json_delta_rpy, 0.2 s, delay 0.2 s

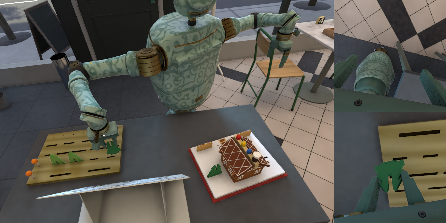R 156 -533 109, -12 7 -99, -38 -92 -2, 39. L 297 433 200, 0 0 -100, 88 -48 0, 110. Base. Camera 736 -600 763, -61 40 -69, 60 80 -7

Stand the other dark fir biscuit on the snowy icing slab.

{"right": {"position": {"x": 23.3, "y": 20.5, "z": 1.6}, "rotation": {"roll": 0.4, "pitch": -1.4, "yaw": 8.2}, "grip": 0.33}}
